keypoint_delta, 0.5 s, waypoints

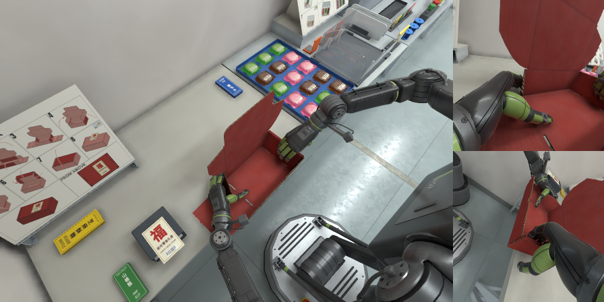R 256 775 418, -4 100 4, -83 -1 -56, 56, tips 15 12 125, 21 82 126, 4 85 125, -12 87 121, -27 88 109. L 25 801 310, 48 54 69, 63 34 -70, 90, tips 37 6 123, 20 -107 124, 4 -91 126, -12 -107 122, -28 -105 102. Base. Camera 1597, 0 87 48, 100 0 0

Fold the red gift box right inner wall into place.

R485501515495501497517501484t500506500i499503500m500499500r500500500l500500500 L506509500486510504497503498t463498499i502501500m500500500r500501500l500501500
